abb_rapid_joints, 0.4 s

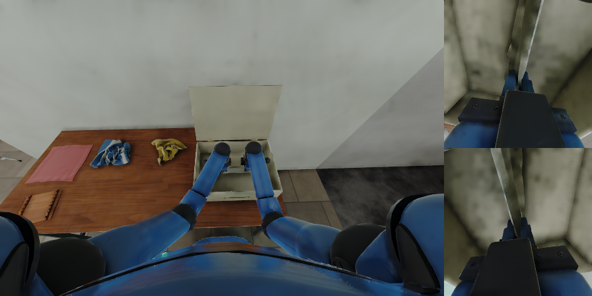R joints -7 12 94 -1 -99 -83, 525 -167 82, 10 0 -100, 99 -1 10, 15. L joints -29 21 80 -3 -96 -61, 524 -22 82, 10 0 -100, -100 0 -10, 14. Torso joints 740. Base. Camera 104 -3 858, 60 -2 -80, -4 -100 0
T_ROB_R: MoveAbsJ [-6.6,11.5,93.6,-0.7,-99.5,-83.2], vmax, fine, tool0;
T_ROB_R: g_MoveTo 15.3;
T_ROB_L: MoveAbsJ [-29.4,21.1,79.9,-2.8,-96.0,-61.2], vmax, fine, tool0;
T_ROB_L: g_MoveTo 14.3;
Set_torso [740.5];
Set_base [0.0,0.0,0.0];

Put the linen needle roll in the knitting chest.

T_ROB_R: MoveAbsJ [-6.8,9.3,95.1,-0.4,-100.9,-83.2], vmax, fine, tool0;
T_ROB_R: g_MoveTo 8.0;
T_ROB_L: MoveAbsJ [-30.2,18.7,81.9,-1.9,-97.2,-60.6], vmax, fine, tool0;
T_ROB_L: g_MoveTo 7.3;
Set_base [-0.1,0.1,0.0];
